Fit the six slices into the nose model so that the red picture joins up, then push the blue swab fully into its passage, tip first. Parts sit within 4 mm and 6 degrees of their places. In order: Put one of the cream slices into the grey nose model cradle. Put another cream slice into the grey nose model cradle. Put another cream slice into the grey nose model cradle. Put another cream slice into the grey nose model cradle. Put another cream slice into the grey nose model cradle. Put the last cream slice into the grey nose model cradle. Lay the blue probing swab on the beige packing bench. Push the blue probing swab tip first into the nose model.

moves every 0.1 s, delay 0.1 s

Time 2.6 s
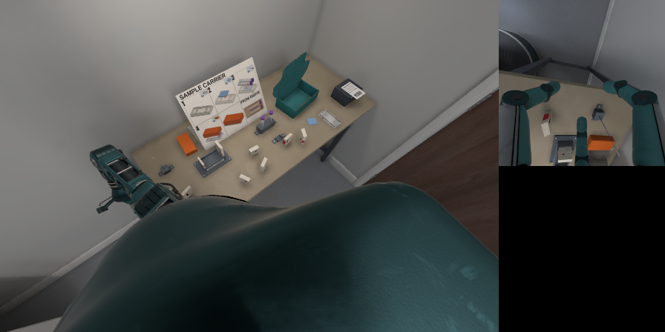C564 R393691304483598509463486592077t500453652i541523653m459523653e448621276 E468564

B500500495
B500500487
B500500476
R501500501 B500500468
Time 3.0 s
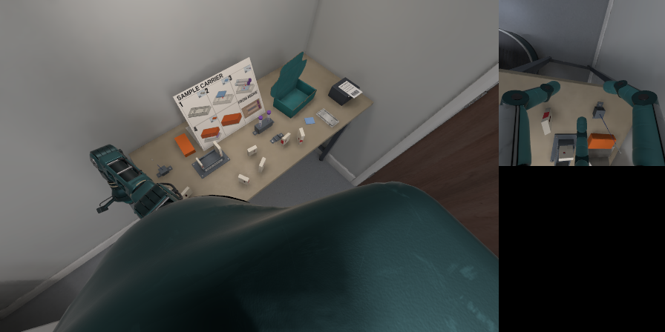C564 R393691304483598509463486592077t500453652i541523653m459523653e449621276 E468564

B500500459
R501500501 B500500451
B500500444
B500500438
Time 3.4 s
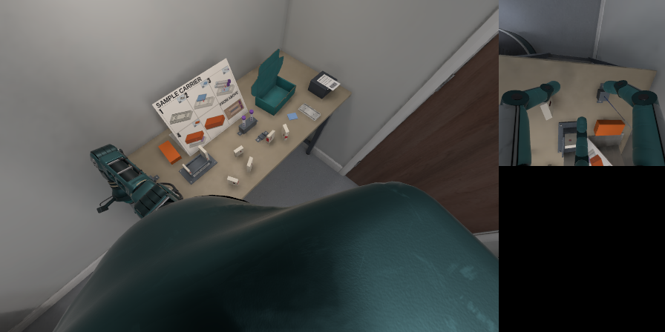C564 R393691304483598509463486592077t500453652i541523653m459523653e449621276 E468564

B500500432
R501499501 B500500426
B500500422
B500500418
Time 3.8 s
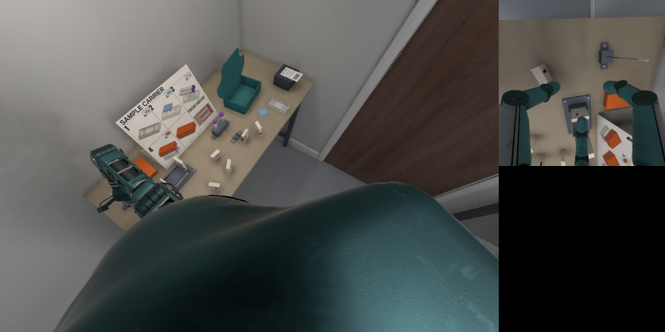C564 R393690305483598509463486592077t500453652i541523653m459523653e449621276 E468564

B500500416
B500500415
B500500415
B500500415
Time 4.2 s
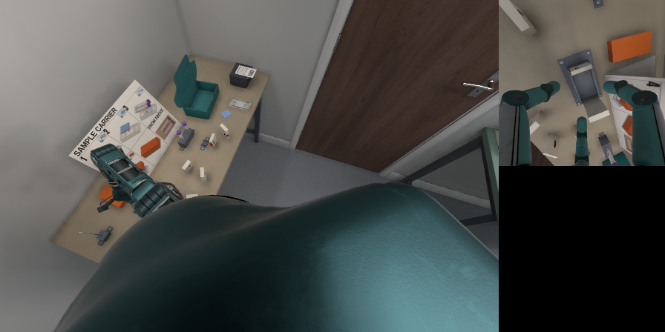C564 R393690305483598509463486592077t500453652i541523653m459523653e449621276 E468564

R500500500 B500500416
B500500419
R500500500 B500500423
B500500428
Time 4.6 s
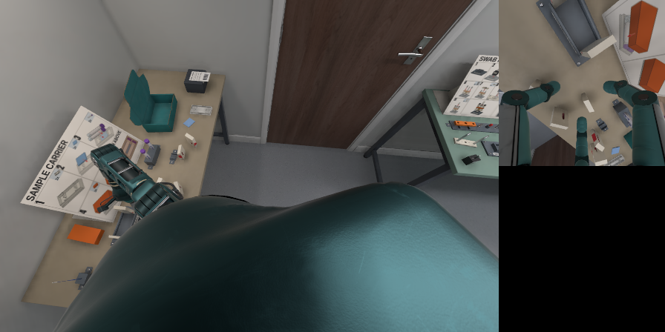C564 R393691305483598508463486592077t500453652i541523653m459523653e448621276 E468564

B500500433
B500500440
B500500447
R499500499 B500500454
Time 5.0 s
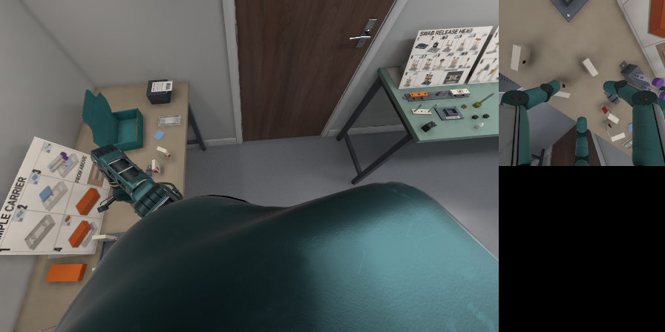C564 R393691305483598508463486592077t500453652i541523653m459523653e448621276 E468564

B500500462
B500500471
B500500481
R500500499 B500500490
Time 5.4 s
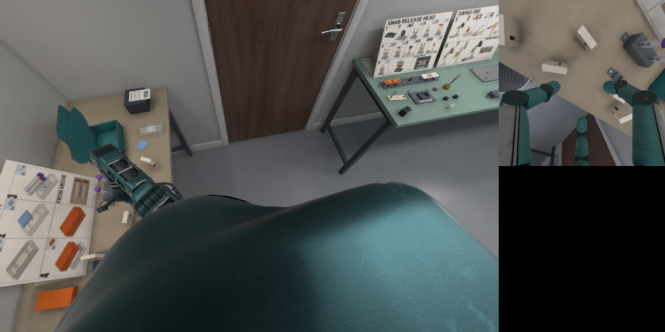C564 R393691304483598508463486592077t500453652i541523653m459523653e448621276 E468564

R499500499 B503500497
B513500500
B527500501
B540500500
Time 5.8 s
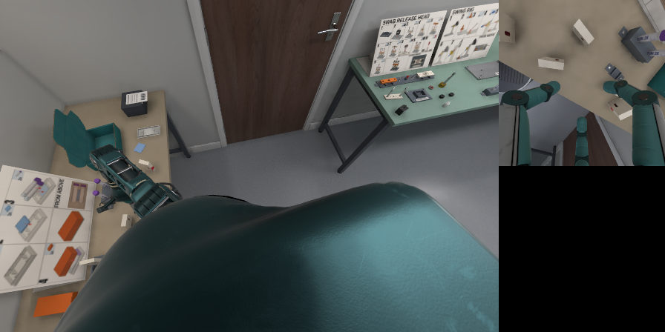C564 R392690305483598509463485592077t500453652i541523653m459523653e447621278 E468564

R498503505499500500500 B551500500
R498503504 B559500500
B564500500
B563500500
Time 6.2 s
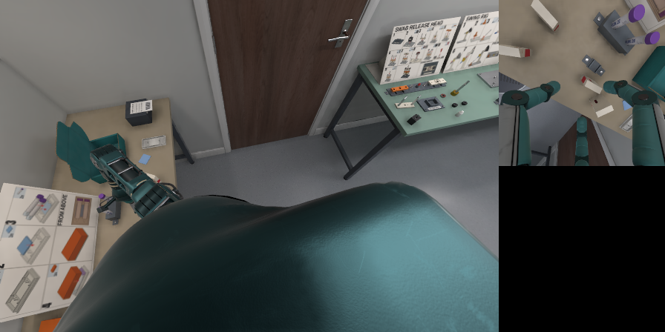C564 R393691304483598508463486592077t500453652i541523653m459523653e450621273 E468564

B560500500
B553500500
B543500500
B530500500
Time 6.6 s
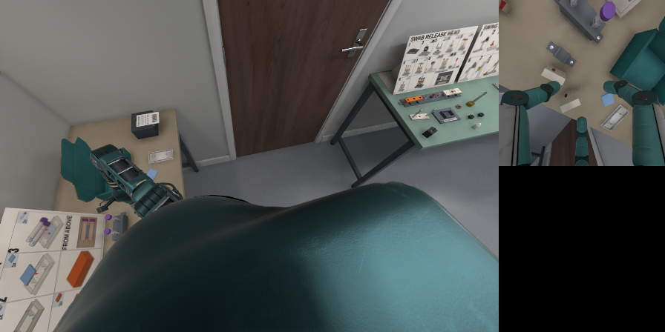C564 R393691304483598508463486592077t500453652i541523653m459523653e449621275 E468564

B516500500
hold
hold
hold
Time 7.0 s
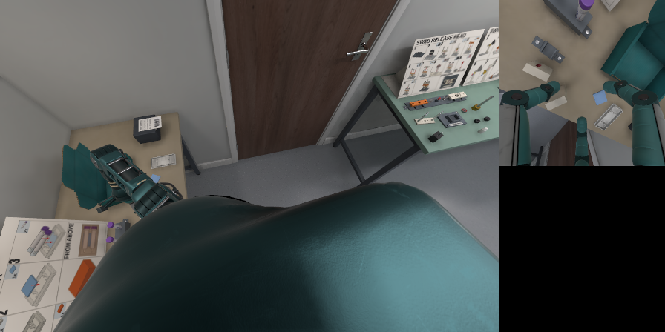C564 R393691304483598508463486592077t500453652i541523653m459523653e449621276 E468564

hold
hold
R499501502
hold
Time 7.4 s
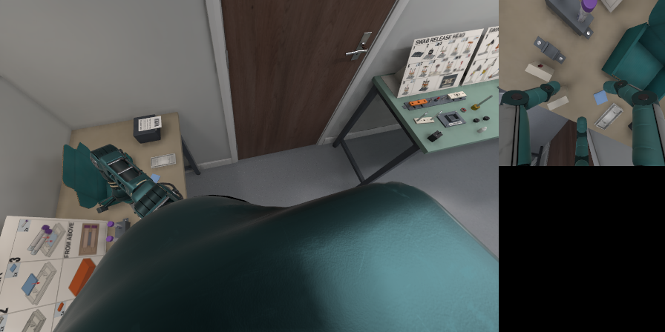C564 R393691304483598508463486592077t500453652i541523653m459523653e449621276 E468564

hold
hold
E507500
E526499
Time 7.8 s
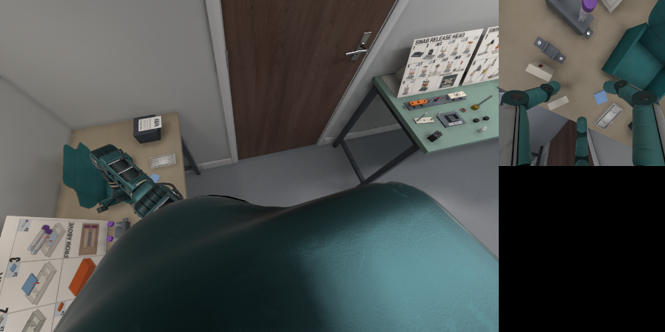C564 R393690305483598509464486592077t500453652i541523653m459523653e448621277 E468564

E553498
E584496
E613495
E638494
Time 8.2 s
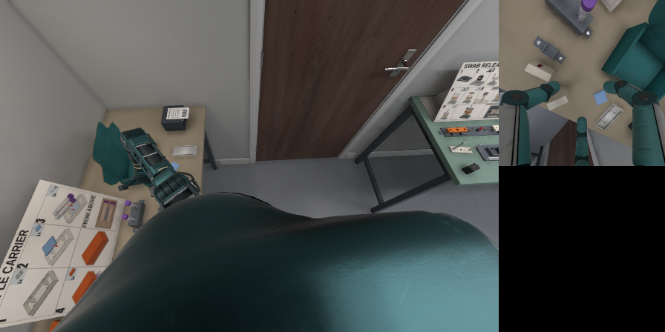C563 R413691327485598512485486598077t500453652i541523653m459523653e461621287 E481563

E656494
E666494
E668494
E662494
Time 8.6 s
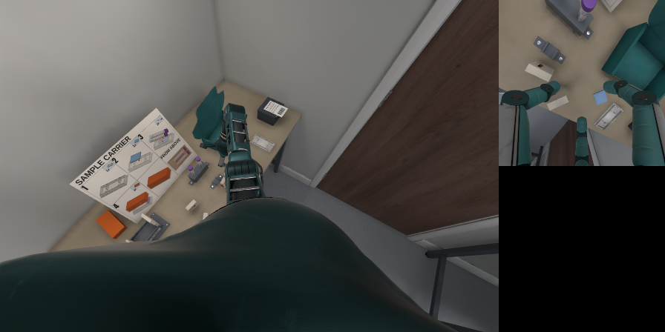C562 R503691362497598519555486582077t500453652i541523653m459523653e511622300 E523562

E649494
E628495
E600496
E568497
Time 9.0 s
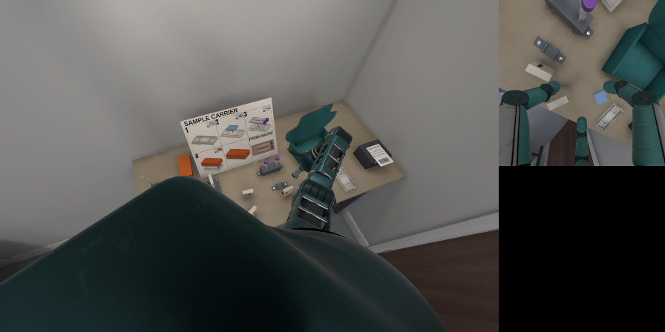C561 R576692340508598518591486539077t500453652i541523653m459523653e549622284 E557560

hold
hold
hold
hold
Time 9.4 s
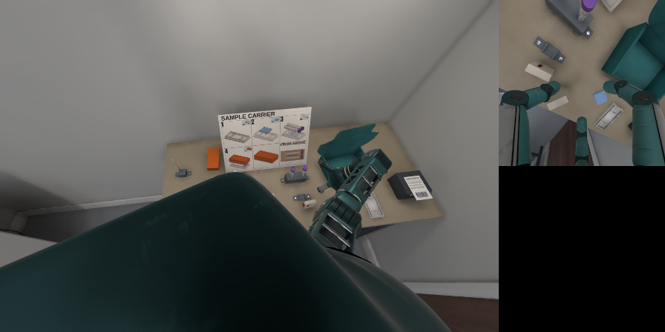C560 R590692330510598516595486527077t500453652i541523653m459523653e556623277 E564560

hold
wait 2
R493500504501499500500
R485500509501498501500
R472500517502496502500
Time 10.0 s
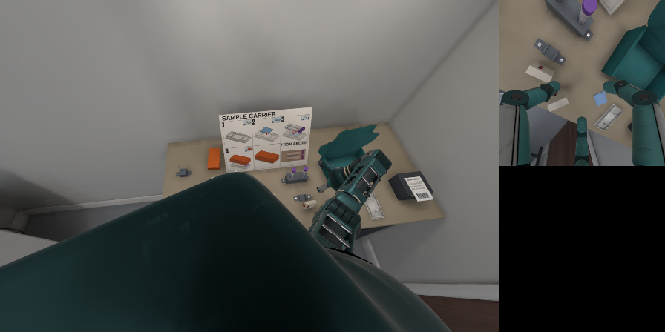C560 R587692331510598517595486528077t500453652i541523653m459523653e554623278 E564560

R461500523503494502500
R453500525504493502500
R450499525504492502500
R448499522503492503500
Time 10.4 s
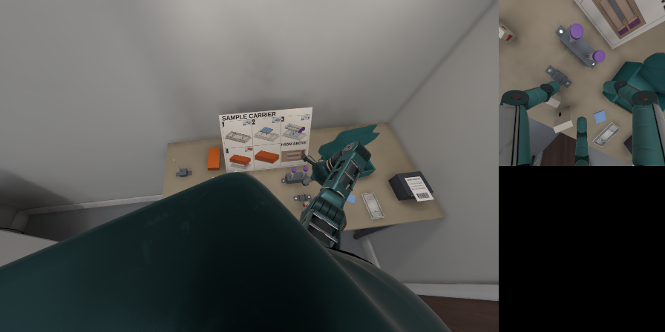C560 R569692341505597523592487536077t500453652i541523653m459523653e546627280 E564560

R447500519503492503500
R447504513502493502500
R447507507501493501500
R449513496499495501500
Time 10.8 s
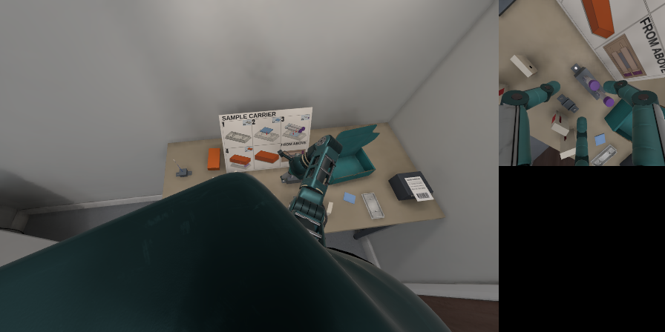C560 R546693347500597525588488545077t500453652i541523653m459523653e535630280 E564560

R453519487497496501500
R459524477494498500500
R467524474493499499500
R478518478494499499500
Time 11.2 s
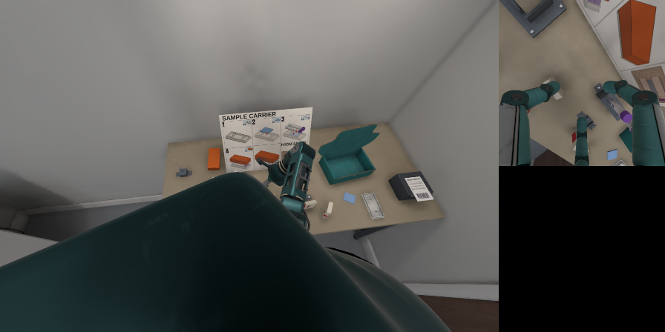C560 R529702339500598518587491549077t500453652i541523653m459523653e526636274 E564560

R488511486496499500500
R494506493
R497503496
hold
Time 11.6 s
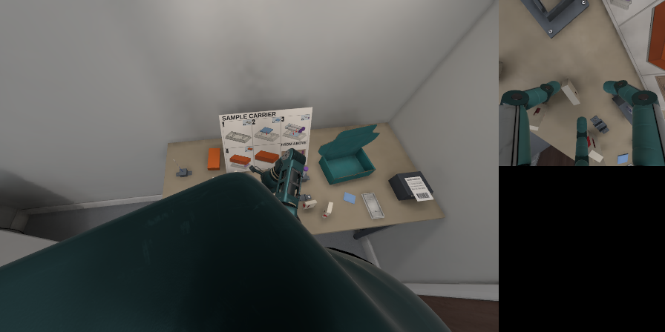C560 R525706334500599514586493550077t500453652i541523653m459523653e524638272 E564560

hold
R500500500
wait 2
R501504500
R501508500499500500500
